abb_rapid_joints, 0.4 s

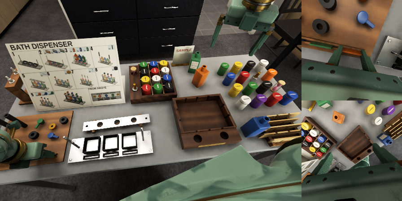R joints 134 78 -117 109 -120 118 -145, 416 -424 310, 0 0 -100, -71 -71 0, 110. L joints 87 61 -117 113 79 -63 66, 414 300 32, 13 -3 -99, -24 -97 0, 49. Torso joints 313. Base. Head -22 55. Camera 142 -27 587, 53 -21 -82, -38 -93 0
T_ROB_R: MoveAbsJ [134.5,77.5,-117.4,108.8,-120.1,117.7,-144.5], vmax, fine, tool0;
T_ROB_R: g_MoveTo 110.0;
T_ROB_L: MoveAbsJ [87.0,60.7,-116.8,112.7,78.7,-63.3,66.4], vmax, fine, tool0;
T_ROB_L: g_MoveTo 48.9;
Set_torso [312.7];
Set_base [0.0,0.0,0.0];
Set_head [-22.1,55.4];

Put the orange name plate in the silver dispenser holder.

T_ROB_R: MoveAbsJ [134.4,77.5,-117.4,108.7,-120.0,117.5,-144.6], vmax, fine, tool0;
T_ROB_L: MoveAbsJ [91.0,59.3,-116.3,121.0,81.0,-70.9,76.0], vmax, fine, tool0;
T_ROB_L: g_MoveTo 37.5;
Set_base [0.1,-0.1,0.0];
